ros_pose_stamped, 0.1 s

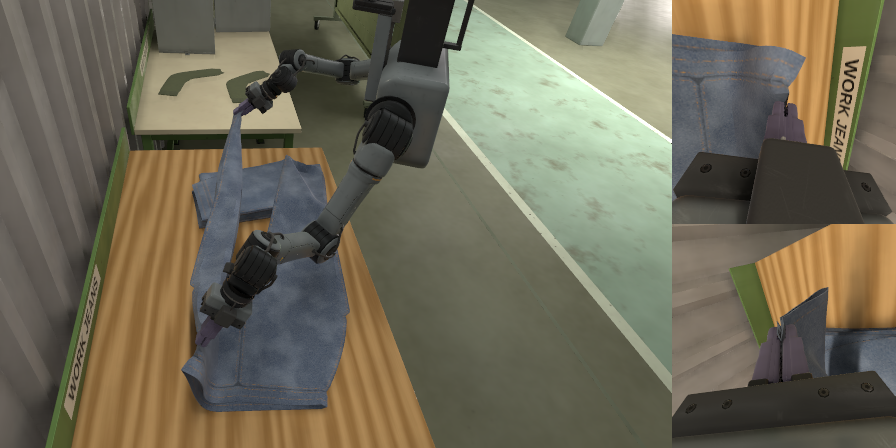R 572 -168 1022, 73 22 -64, -62 -19 -77, 7. L 339 720 964, 44 35 -83, 85 13 51, 3. Base. Camera 51 1274 1810, 6 -77 -64, -98 -17 12
right_pose: {position: {x: 0.5715, y: -0.1678, z: 1.0224}, orientation: {x: -0.728, y: 0.540, z: -0.252, w: 0.339}}
right_gripper: {position: 0.0067}
left_pose: {position: {x: 0.3391, y: 0.7198, z: 0.9640}, orientation: {x: 0.595, y: 0.748, z: 0.287, w: 0.068}}
left_gripper: {position: 0.0027}
base: {forward: 0.0000, left: 0.0000, turn_left: 0.000}

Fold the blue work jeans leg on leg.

right_pose: {position: {x: 0.5719, y: -0.1681, z: 1.0229}, orientation: {x: -0.728, y: 0.540, z: -0.253, w: 0.339}}
right_gripper: {position: 0.0049}
left_pose: {position: {x: 0.3392, y: 0.7203, z: 0.9644}, orientation: {x: 0.594, y: 0.748, z: 0.288, w: 0.067}}
left_gripper: {position: 0.0044}
base: {forward: 0.0000, left: -0.0002, turn_left: 0.000}
